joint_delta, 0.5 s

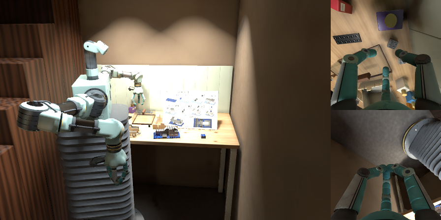R joints 66 124 -82 134 -114 86 84, 149 -517 171, 1 -1 -100, 14 99 -1, 0, tips 0 -7 146, 7 5 146, -6 5 146. L joints 77 94 -92 73 -110 90 36, 287 707 104, 0 -1 -100, 10 99 -1, 50, tips 0 33 147, 29 -16 147, -29 -17 147. Torso joints 408. Base. Camera 226 -1427 810, 13 93 -34, 99 -14 -1

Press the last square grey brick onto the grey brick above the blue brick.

R500501499501500499500500t500503498i496499498m504497497 L460469456424587405552499t500501500i500500500m500500500 B500500500
